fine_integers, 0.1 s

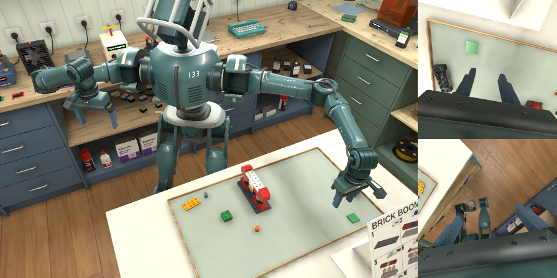R 345 -234 286, 0 0 -100, 0 -100 0, 110. L 395 625 100, 0 -1 -100, 55 -83 1, 47. Base. Camera 1065 306 958, -71 -15 -68, -18 98 -2
34470,-23372,28584,-31413,1,-17,11000,39504,62525,9951,30022,9020,-18,4677,0,0,0

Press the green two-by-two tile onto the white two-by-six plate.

34477,-23385,28589,-31415,1,-5,11000,39418,66495,8151,30092,9028,70,4678,-3,-3,0
